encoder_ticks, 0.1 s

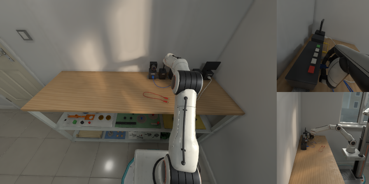R joints 6 43 66 -67 74 99, 811 -223 40, 34 -9 -94, -18 -98 3, 4, tips 19 50 153, 27 86 157, 9 65 89, -15 62 79, -32 59 72. Torso joints 365. Base. Camera 22 158 614, 71 2 -71, 3 -100 0
2112,2535,2797,1287,2896,3176,4,19,50,153,27,86,157,9,65,89,-15,62,79,-32,59,72,365,0,0,2048

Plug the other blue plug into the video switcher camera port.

2111,2535,2798,1289,2894,3172,5,19,49,153,27,87,157,9,65,88,-14,62,78,-31,59,72,365,0,0,2048
